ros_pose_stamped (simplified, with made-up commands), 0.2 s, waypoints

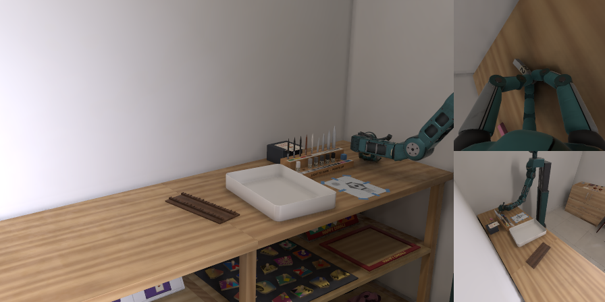R 618 68 18, 48 -50 -72, -50 52 -69, 3, tips 0 -2 146, 11 6 152, -12 7 152. Base. Camera -1416 1217 747, 93 -22 -30, -23 -97 0
pose: {position: {x: 0.6177, y: 0.0676, z: 0.0183}, orientation: {x: -0.350, y: 0.859, z: -0.346, w: 0.140}}
gripper: {position: 0.0028}
thumb: {thumb_x: 0.0000, thumb_y: -0.0022, thumb_z: 0.1459}
index: {index_x: 0.0111, index_y: 0.0064, index_z: 0.1515}
middle: {middle_x: -0.0121, middle_y: 0.0070, middle_z: 0.1516}
base: {forward: 0.0000, left: 0.0000, turn_left: 0.000}

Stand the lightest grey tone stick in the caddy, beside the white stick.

pose: {position: {x: 0.6176, y: 0.0676, z: 0.0186}, orientation: {x: -0.350, y: 0.859, z: -0.346, w: 0.140}}
gripper: {position: 0.0000}
thumb: {thumb_x: 0.0000, thumb_y: 0.0001, thumb_z: 0.1446}
index: {index_x: -0.0082, index_y: -0.0042, index_z: 0.1391}
middle: {middle_x: 0.0073, middle_y: -0.0037, middle_z: 0.1399}
base: {forward: -0.0001, left: 0.0000, turn_left: 0.000}
